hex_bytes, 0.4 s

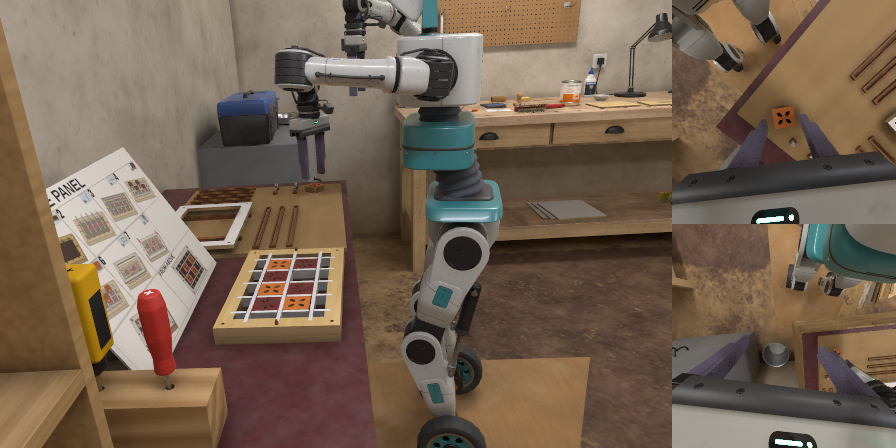R 62 169 1686, 0 100 0, -23 0 -97, 128. L -88 384 1478, 1 100 -1, -62 0 -79, 60. Base. Camera 450, -2 35 94, 100 5 0

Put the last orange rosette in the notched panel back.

8008008008008008000007F97FD809800800800871800800800
